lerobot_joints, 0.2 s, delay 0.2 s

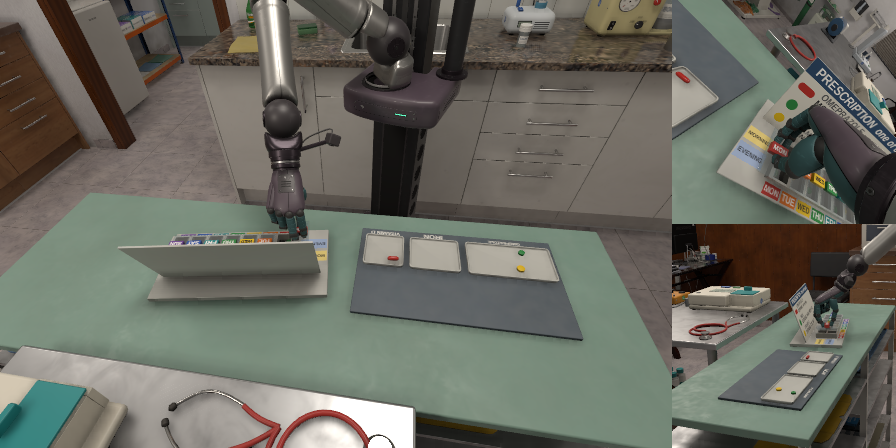R joints 44 56 51 105 -69 12 14, 572 27 880, 0 0 -100, 85 53 0, 14, tips 15 27 124, 24 56 126, 6 56 126, -10 42 58, -21 42 52. Torso joints 706. Base. Camera 988 385 1414, -61 -38 -69, -50 87 -4
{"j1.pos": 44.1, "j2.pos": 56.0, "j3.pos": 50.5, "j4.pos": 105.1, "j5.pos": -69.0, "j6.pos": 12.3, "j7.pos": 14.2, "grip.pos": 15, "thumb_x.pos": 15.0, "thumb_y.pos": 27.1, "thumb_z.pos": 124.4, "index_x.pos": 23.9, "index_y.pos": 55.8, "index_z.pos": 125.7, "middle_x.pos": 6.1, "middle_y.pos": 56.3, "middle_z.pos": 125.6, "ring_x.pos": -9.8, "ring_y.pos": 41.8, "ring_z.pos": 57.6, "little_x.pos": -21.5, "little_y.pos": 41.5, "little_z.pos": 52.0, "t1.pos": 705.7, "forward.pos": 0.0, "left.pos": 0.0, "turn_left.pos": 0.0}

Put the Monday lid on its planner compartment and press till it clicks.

{"j1.pos": 50.3, "j2.pos": 64.6, "j3.pos": 57.6, "j4.pos": 98.2, "j5.pos": -65.2, "j6.pos": 20.1, "j7.pos": 0.5, "grip.pos": 0, "thumb_x.pos": 16.5, "thumb_y.pos": 36.2, "thumb_z.pos": 122.3, "index_x.pos": 22.9, "index_y.pos": 50.9, "index_z.pos": 123.9, "middle_x.pos": 6.5, "middle_y.pos": 52.5, "middle_z.pos": 123.3, "ring_x.pos": -10.0, "ring_y.pos": 41.3, "ring_z.pos": 58.0, "little_x.pos": -21.1, "little_y.pos": 41.6, "little_z.pos": 52.0, "t1.pos": 706.0, "forward.pos": -0.1, "left.pos": 0.1, "turn_left.pos": 0.0}
